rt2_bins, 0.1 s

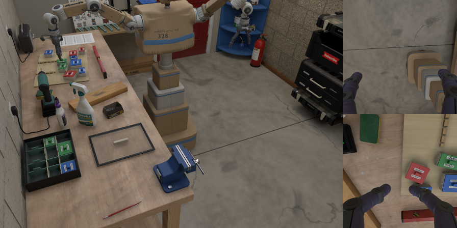R 106 -775 1100, 0 1 -100, -99 15 0, 30, tips 0 -24 146, 0 23 147. L 441 356 1147, 0 0 -100, 0 -100 0, 126, tips 0 75 146, 0 -74 147. Base. Camera 1883 -771 1965, -71 31 -63, 39 92 2

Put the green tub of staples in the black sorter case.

0 123 128 125 128 128 127 194 128 128 128 128 128 128 128 128 128 128 128 128 0 128 128 128 128 128 128 128 128 128
